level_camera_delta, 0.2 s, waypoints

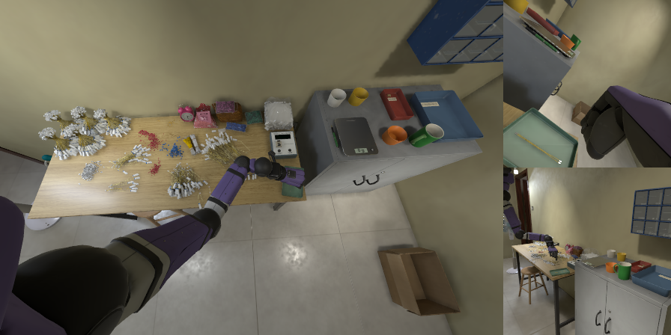R 217 766 235, 32 95 -3, 94 -32 -11, 0, tips 22 45 80, 18 50 119, 6 37 87, -9 32 78, -19 32 70. Base. Camera 897, 0 93 36, 100 0 0

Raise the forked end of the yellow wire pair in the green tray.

R500535500500500500500t500500501i500500500m500500499r500500500l500500500
